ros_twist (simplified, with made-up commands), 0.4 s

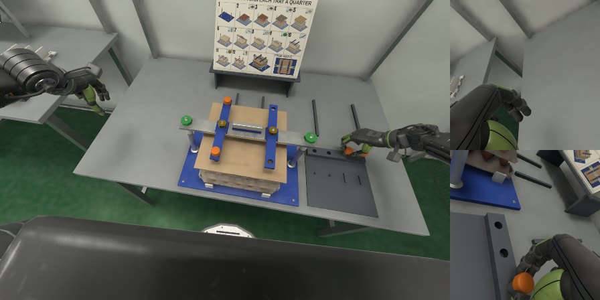R 504 -462 787, 0 -1 -100, 69 72 -1, 21, tips 16 29 124, 23 64 125, 6 66 125, -10 40 63, -21 39 57. L 464 443 996, 1 1 -100, -94 -33 -1, 51, tips 15 -14 124, 24 -80 125, 6 -80 125, -10 -40 66, -21 -39 60. Base. Camera 90 7 1413, 50 5 -86, 10 -99 0

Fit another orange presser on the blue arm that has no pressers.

right_twist: {linear: {x: 0.011, y: 0.048, z: 0.095}, angular: {x: 0.00, y: 0.00, z: 0.09}}
right_gripper: {position: 0.005}
right_thumb: {thumb_x: 0.002, thumb_y: 0.011, thumb_z: -0.005}
right_index: {index_x: 0.001, index_y: -0.003, index_z: -0.001}
right_middle: {middle_x: -0.002, middle_y: -0.006, middle_z: -0.003}
right_ring: {ring_x: 0.000, ring_y: -0.001, ring_z: -0.006}
right_little: {little_x: 0.000, little_y: 0.000, little_z: -0.007}
left_twist: {linear: {x: 0.000, y: -0.001, z: 0.001}, angular: {x: 0.00, y: 0.00, z: 0.00}}
left_gripper: {position: 0.051}
left_thumb: {thumb_x: 0.000, thumb_y: 0.000, thumb_z: 0.000}
left_index: {index_x: 0.000, index_y: 0.000, index_z: 0.000}
left_middle: {middle_x: 0.000, middle_y: 0.000, middle_z: 0.000}
left_ring: {ring_x: 0.000, ring_y: 0.000, ring_z: 0.000}
left_little: {little_x: 0.000, little_y: 0.000, little_z: 0.000}
cmd_vel: {linear: {x: 0.000, y: 0.000}, angular: {z: 0.000}}
